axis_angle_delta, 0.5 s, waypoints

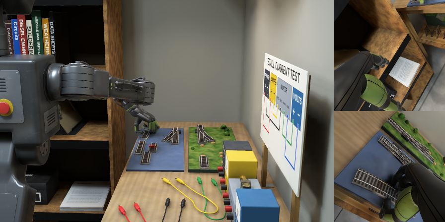R 586 -362 3, -1 0 -100, 0 -100 0, 16, tips 17 24 106, 17 67 107, 6 44 72, -10 40 65, -22 39 58. L 453 29 109, 0 1 -100, -87 49 1, 96, tips 15 12 123, 21 -106 124, 4 -106 125, -12 -107 122, -28 -104 102. Base. Camera -1030 -531 509, 97 5 -24, 5 -100 0

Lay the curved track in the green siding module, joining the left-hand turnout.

right position: 0.0 -0.1 1.6; gripper: 0.1; thumb: 0.1 0.4 -0.1; index: 0.0 -0.4 -0.1; middle: 0.0 0.0 -0.6; ring: 0.0 0.0 -0.5; little: 0.1 0.0 -0.4
left position: 0.0 0.0 0.0; thumb: 0.0 0.0 0.0; index: 0.0 0.0 0.0; middle: 0.0 0.0 0.0; ring: 0.0 0.0 0.0; little: 0.0 0.0 0.0
base: 0.0 0.0 0.0
